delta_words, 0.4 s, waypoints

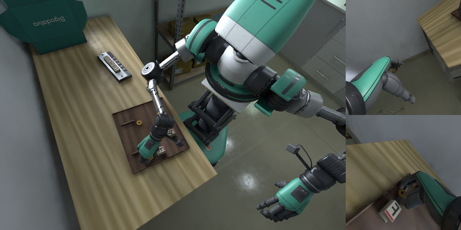R -35 765 206, 1 100 -1, -65 0 -76, 21, tips 15 28 124, 24 64 125, 6 64 125, -10 40 65, -21 39 59. L 402 611 35, 0 100 0, 73 0 69, 96, tips 15 12 123, 21 -106 124, 4 -106 125, -13 -107 122, -28 -104 102. Base. Camera 786, 8 86 50, 100 -9 0

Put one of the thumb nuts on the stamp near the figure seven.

R up 10 tipaway 0 close 15t501513497i499493499m499494498r500500496l501501495 L right 0 ccw 1 B500500500
